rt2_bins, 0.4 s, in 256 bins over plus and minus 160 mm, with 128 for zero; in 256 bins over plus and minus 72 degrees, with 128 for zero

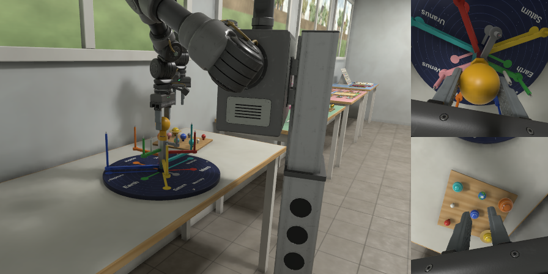R 480 -401 232, 0 0 -100, 87 49 0, 26. L 402 -61 198, 0 0 -100, 5 100 0, 54. Base. Camera -93 995 469, 29 -92 -26, -95 -30 3

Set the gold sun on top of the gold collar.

0 128 128 128 128 128 128 194 128 128 128 128 128 123 159 128 128 128
